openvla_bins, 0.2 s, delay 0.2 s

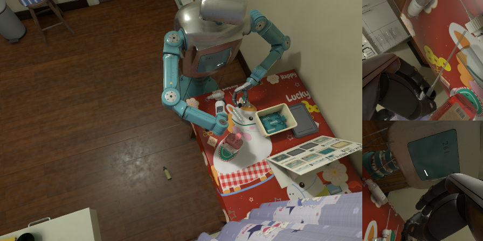R 245 -72 1319, 44 -2 90, -17 -98 6, 28, tips 15 26 125, 21 68 126, 4 68 126. L 363 -98 1412, -5 100 -1, 96 4 -28, 17, tips 15 -31 124, 21 -64 125, 4 -61 125. Base. Camera 2061, 3 -38 -93

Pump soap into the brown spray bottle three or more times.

128 128 128 128 128 128 74 128 128 128 128 128 128 128 128 128 103 133 116 101 139 134 5 128 128 128 128 128 128 128 128 128 128 128 128
